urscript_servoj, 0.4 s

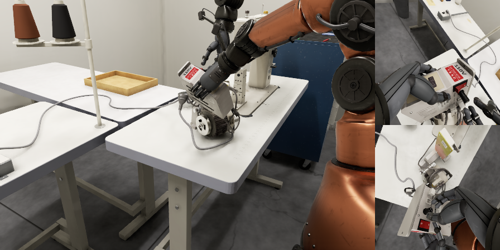R joints 79 9 13 92 5 65 89, 246 -579 266, 71 32 -63, -61 -16 -77, 21, tips 12 22 105, 20 56 106, 6 56 106, -8 34 55. L joints -65 76 16 58 118 -37 -12, 283 -515 234, -1 -90 -45, -71 -31 63, 49, tips 10 -10 104, 17 -71 105, 3 -72 105, -11 -73 102. Torso joints 85. Camera 524 257 471, -23 -88 -42, -97 25 1
servoj([1.3815, 0.1562, 0.2213, 1.5980, 0.0845, 1.1404, 1.5620]) # right
rq_move(190) # right
set_thumb([0.012, 0.022, 0.105]) # right
set_index([0.020, 0.056, 0.106]) # right
set_middle([0.006, 0.056, 0.106]) # right
set_ring([-0.008, 0.034, 0.055]) # right
servoj([-1.1310, 1.3256, 0.2807, 1.0149, 2.0676, -0.6422, -0.2137]) # left
rq_move(101) # left
set_thumb([0.010, -0.010, 0.104]) # left
set_index([0.017, -0.071, 0.105]) # left
set_middle([0.003, -0.072, 0.105]) # left
set_ring([-0.011, -0.073, 0.102]) # left
set_torso([0.085])

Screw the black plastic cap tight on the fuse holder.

servoj([1.4003, 0.1162, 0.1962, 1.6459, 0.0716, 1.1062, 1.5430]) # right
rq_move(192) # right
set_thumb([0.012, 0.022, 0.104]) # right
set_index([0.020, 0.055, 0.106]) # right
set_middle([0.005, 0.057, 0.106]) # right
servoj([-1.1265, 1.3158, 0.2829, 1.0277, 2.0684, -0.6338, -0.2076]) # left
rq_move(149) # left
set_thumb([0.018, -0.053, 0.088]) # left
set_index([0.016, -0.042, 0.098]) # left
set_middle([0.004, -0.053, 0.100]) # left
set_ring([-0.011, -0.064, 0.102]) # left
